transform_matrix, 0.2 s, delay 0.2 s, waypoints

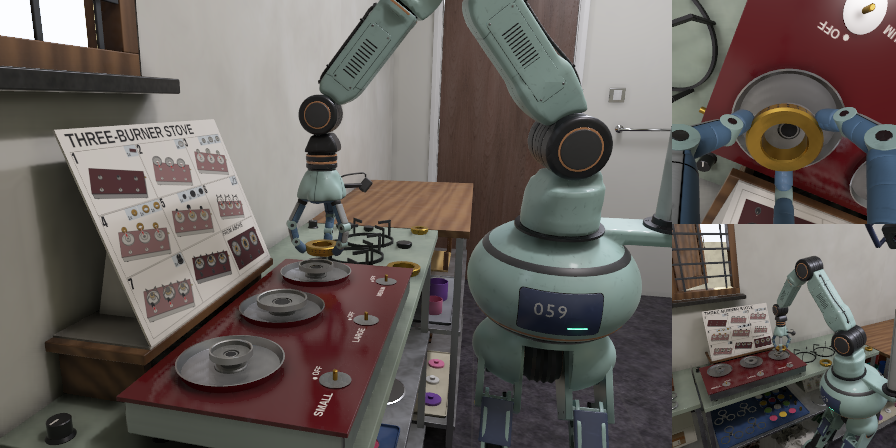R 91 -449 133, -1 0 -100, 100 0 -1, 61, tips 0 -38 146, 34 20 146, -34 19 146. Base. Camera 1058 -166 408, -94 -25 -23, -26 97 0
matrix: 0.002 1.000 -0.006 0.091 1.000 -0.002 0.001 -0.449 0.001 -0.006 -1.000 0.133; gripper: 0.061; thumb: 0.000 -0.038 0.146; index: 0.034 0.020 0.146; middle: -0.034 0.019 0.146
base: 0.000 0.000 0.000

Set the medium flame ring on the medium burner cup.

matrix: 0.004 1.000 0.002 0.104 1.000 -0.004 -0.001 -0.458 -0.001 0.002 -1.000 0.123; gripper: 0.047; thumb: 0.000 -0.025 0.143; index: 0.018 0.010 0.142; middle: -0.017 0.009 0.141
base: -0.001 0.000 0.000
